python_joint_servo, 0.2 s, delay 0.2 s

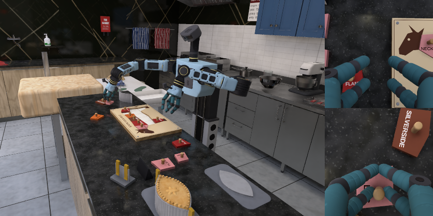R joints 90 45 -94 84 -114 86 2, 599 -311 80, 26 -33 -91, -78 -62 0, 0, tips 19 -6 131, 19 7 131, -19 13 131, -19 -13 131. L joints 114 86 -98 128 -96 83 -48, 448 328 183, 42 0 -91, 0 -100 0, 24, tips 19 20 131, 19 -20 131, -19 -20 131, -19 20 131. Torso joints 786. Base. Camera 1043 1321 612, -46 -82 -34, -88 48 3
right.servo_j([1.578, 0.781, -1.649, 1.462, -1.992, 1.506, 0.036])
right.gripper.move(0.000)
right.move_thumb(0.019, -0.006, 0.131)
right.move_index(0.019, 0.007, 0.131)
right.move_middle(-0.019, 0.013, 0.131)
right.move_ring(-0.019, -0.013, 0.131)
left.servo_j([1.991, 1.508, -1.717, 2.235, -1.676, 1.442, -0.838])
left.gripper.move(0.024)
left.move_thumb(0.019, 0.020, 0.131)
left.move_index(0.019, -0.020, 0.131)
left.move_middle(-0.019, -0.020, 0.131)
left.move_ring(-0.019, 0.020, 0.131)
torso.move(0.786)
base.move(0.000, 0.000, 0.000)

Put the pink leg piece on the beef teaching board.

right.servo_j([1.644, 0.907, -1.606, 1.684, -1.945, 1.484, -0.230])
right.move_thumb(0.019, -0.004, 0.130)
right.move_index(0.019, 0.003, 0.129)
right.move_middle(-0.019, 0.007, 0.129)
right.move_ring(-0.019, -0.007, 0.129)
left.servo_j([1.991, 1.506, -1.717, 2.234, -1.676, 1.442, -0.838])
